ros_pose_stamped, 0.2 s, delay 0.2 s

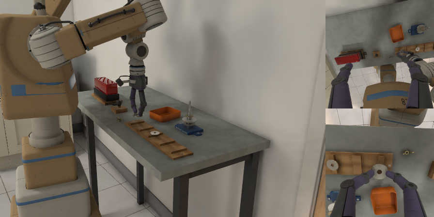R 340 -87 59, 0 0 -100, -12 99 0, 26, tips 0 -21 146, 0 22 147. L 401 82 345, 0 0 -100, 0 -100 0, 126, tips 0 75 146, 0 -74 147. Base. Camera -38 -1162 437, 39 87 -31, 91 -41 1
right_pose: {position: {x: 0.3402, y: -0.0866, z: 0.0594}, orientation: {x: -0.058, y: 0.998, z: 0.001, w: 0.001}}
right_gripper: {position: 0.0259}
right_thumb: {thumb_x: 0.0000, thumb_y: -0.0206, thumb_z: 0.1459}
right_index: {index_x: 0.0000, index_y: 0.0219, index_z: 0.1467}
left_pose: {position: {x: 0.4006, y: 0.0820, z: 0.3454}, orientation: {x: -1.000, y: 0.000, z: 0.002, w: 0.001}}
left_gripper: {position: 0.1261}
left_thumb: {thumb_x: 0.0000, thumb_y: 0.0745, thumb_z: 0.1460}
left_index: {index_x: 0.0000, index_y: -0.0741, index_z: 0.1465}
base: {forward: 0.0000, left: 0.0000, turn_left: 0.000}

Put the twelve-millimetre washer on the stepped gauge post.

right_pose: {position: {x: 0.3860, y: -0.1213, z: 0.1097}, orientation: {x: -0.058, y: 0.998, z: 0.001, w: -0.001}}
right_gripper: {position: 0.0110}
right_thumb: {thumb_x: 0.0000, thumb_y: -0.0114, thumb_z: 0.1425}
right_index: {index_x: 0.0000, index_y: 0.0072, index_z: 0.1420}
left_pose: {position: {x: 0.4006, y: 0.0820, z: 0.3454}, orientation: {x: -1.000, y: 0.000, z: 0.001, w: 0.001}}
base: {forward: 0.0001, left: 0.0000, turn_left: 0.000}
